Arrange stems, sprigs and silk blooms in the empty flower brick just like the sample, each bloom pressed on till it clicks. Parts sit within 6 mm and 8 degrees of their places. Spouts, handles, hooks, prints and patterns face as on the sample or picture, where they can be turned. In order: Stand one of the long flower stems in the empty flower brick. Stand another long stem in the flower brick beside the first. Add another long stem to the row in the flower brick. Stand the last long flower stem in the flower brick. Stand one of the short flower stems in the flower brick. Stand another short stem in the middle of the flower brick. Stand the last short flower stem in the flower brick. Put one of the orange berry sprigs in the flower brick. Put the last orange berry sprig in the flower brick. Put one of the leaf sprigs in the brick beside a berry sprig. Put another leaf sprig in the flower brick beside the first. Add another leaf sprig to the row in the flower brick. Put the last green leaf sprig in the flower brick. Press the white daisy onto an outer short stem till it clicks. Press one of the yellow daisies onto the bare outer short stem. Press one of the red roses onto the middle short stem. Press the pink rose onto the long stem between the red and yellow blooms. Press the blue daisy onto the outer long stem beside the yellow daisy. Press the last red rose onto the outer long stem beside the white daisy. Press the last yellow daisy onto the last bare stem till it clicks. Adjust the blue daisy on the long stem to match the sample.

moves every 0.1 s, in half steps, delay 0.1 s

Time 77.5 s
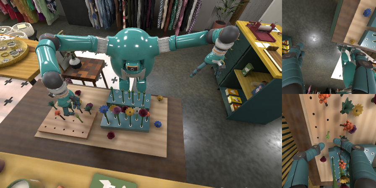C552 R416657342500600500515500599021t500480645i512519646m488519647e383600410 L595625384501600501400501493126t500575645i512426647m488426647e619601447

R500500500
hold
hold
R496514493
R494530487
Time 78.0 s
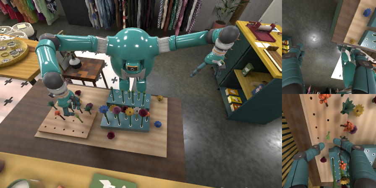C552 R416657342500600499515501599021t500480645i512519646m488519647e383600410 L595625384501600501400501493126t500575645i512426647m488426647e619601447

R495546488
R497554494t500504500i500496500m500496500
R500548500t500505500i500495500m500495500
R500532500m500495500
